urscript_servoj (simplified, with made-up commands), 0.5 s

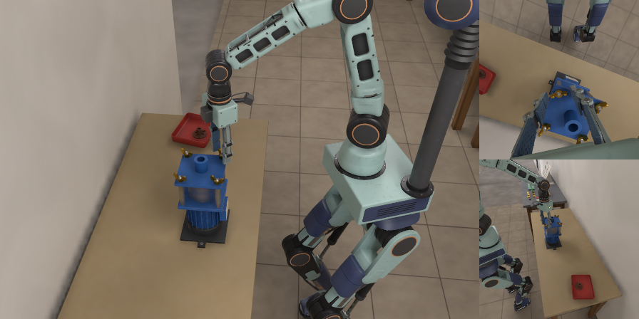R joints 33 11 21 114 -5 56 155, 424 -102 274, 0 0 -100, -27 96 0, 53. Torso joints 357. Base. Camera 649 969 1212, -19 -72 -66, -97 25 0
servoj([0.5784, 0.1905, 0.3632, 1.9810, -0.0856, 0.9854, 2.6982])
rq_move(157)
set_torso([0.357])
set_base([0.000, 0.000, 0.0000])

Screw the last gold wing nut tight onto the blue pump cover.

servoj([0.6870, 0.2012, 0.4854, 1.9800, -0.1187, 0.9905, 1.6828])
